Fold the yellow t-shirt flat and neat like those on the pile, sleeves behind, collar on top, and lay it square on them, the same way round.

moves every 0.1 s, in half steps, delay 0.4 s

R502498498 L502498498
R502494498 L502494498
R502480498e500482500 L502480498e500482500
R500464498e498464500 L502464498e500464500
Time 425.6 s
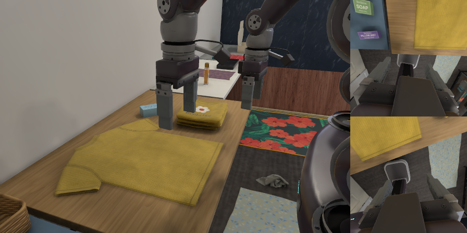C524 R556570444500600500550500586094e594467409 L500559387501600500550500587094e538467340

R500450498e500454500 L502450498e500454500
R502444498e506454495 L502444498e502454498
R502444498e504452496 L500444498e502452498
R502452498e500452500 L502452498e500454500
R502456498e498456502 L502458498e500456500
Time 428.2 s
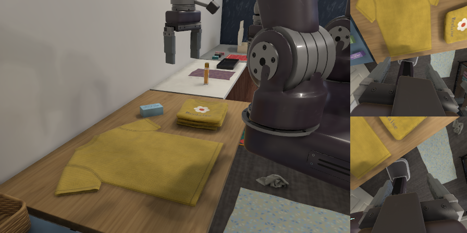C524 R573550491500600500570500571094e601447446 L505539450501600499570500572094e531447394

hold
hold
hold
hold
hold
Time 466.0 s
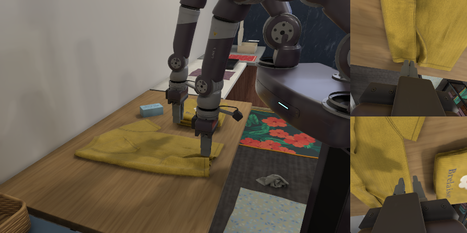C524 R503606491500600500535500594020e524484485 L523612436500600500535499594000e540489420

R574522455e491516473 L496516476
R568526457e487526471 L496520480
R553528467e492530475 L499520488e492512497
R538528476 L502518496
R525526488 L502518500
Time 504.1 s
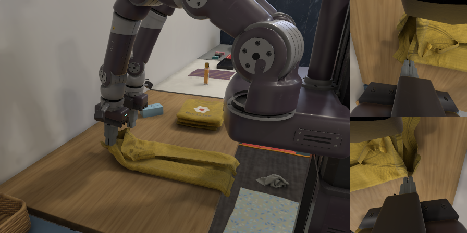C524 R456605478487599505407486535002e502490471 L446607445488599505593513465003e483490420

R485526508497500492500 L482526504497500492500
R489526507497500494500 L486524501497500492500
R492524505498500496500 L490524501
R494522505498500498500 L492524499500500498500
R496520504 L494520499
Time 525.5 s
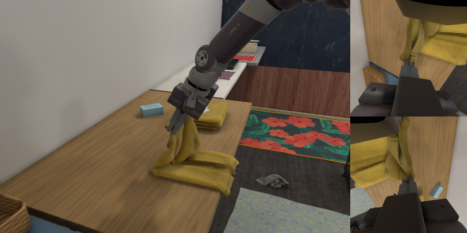C524 R507584458459590515416457532006e584489442 L496585424459590515584544468005e564487386

R482500506 L482498506 B490500500
R486498505 L484496506 B491500500
R488496505 L486496505 B492500500
R488498505 L488498505 B492500500
R490498503 L490498503 B494500500
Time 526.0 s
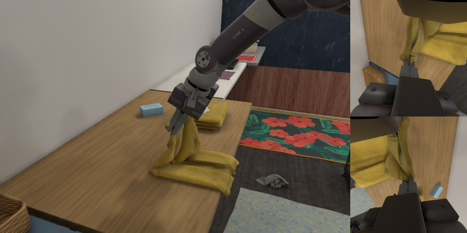C524 R507583458459590515416457532006e588494441 L496585424459590515584544468005e568492384

R492498503 L492498503 B495500500
R492498503 L492498503 B495501500
R494498503 L496498502 B496501500
R498498500 L498496500 B497500500
R498498500 B498500500
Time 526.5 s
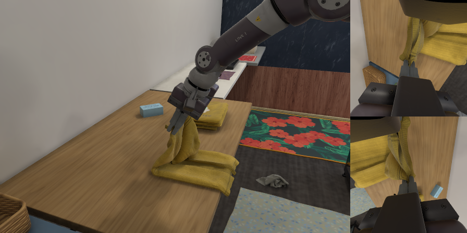C524 R507583457459590515416457532006e591498440 L496585424459590515584544468005e570496383

L500498502
L500498500 B499500500
hold
hold
L504496500
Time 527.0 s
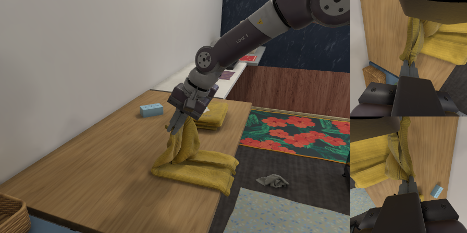C524 R507584457459590515416457532006e592501440 L496585424459590515584544468005e571497382

hold
hold
hold
L504498498
R508500497498498504500 L508502497504502502500
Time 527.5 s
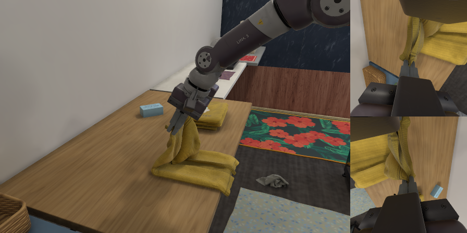C524 R507583457459590515416457532006e592501440 L496585424459590515584544468005e572498382

R512504497497496506500 L512506495508502503500
R516506496495496509500 L515508492510504503500
R518508496495496511500 L517508492510504503500
R518508494495496511500 L517510492511504505500
R518508496497496512500 L517510492511504507500
R518508496499496514500 L517510490509502511500
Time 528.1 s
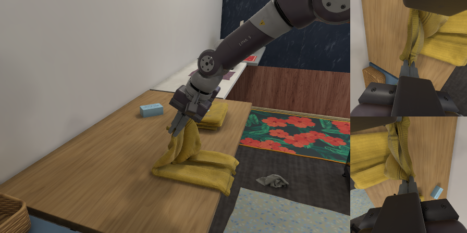C524 R508585457456589513416455531006e593499440 L498586423458589519583546469005e572496382

R518510494501498514500 L518508494507502513500
R518510494504498516500 L516508498507502513500
R520510494504498518500 L518510496508502515500
R521512492504498518500 L521512492508502517500
R521512492504498520500 L523514490510502517500
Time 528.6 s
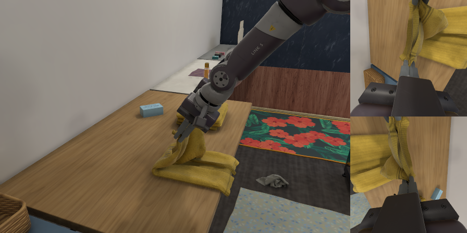C524 R512587456446584509421446529006e595494442 L502589421453584528579554471005e572492379

R521514492504498520500 L521514492510502517500
R523514492504498520500 L523514492510502517500
R523516492506498520500 L523518492508502517500
R523518492506498520500 L523518492510502519500
R523520492506498520500 L525520492510502519500
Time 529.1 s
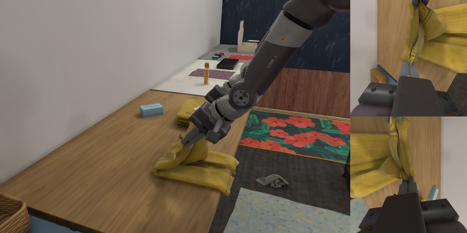C524 R517591454433574511430433526006e596493441 L506592420442574535570567474005e573491379

R525520492504496520500 L525520492510502519500
R525520492506498522500 L525520492508502519500
R525520492506498522500 L523518492508502519500
R525518492506500522500 L523520492508500519500
R527518491508500519500 L525520492508500519500
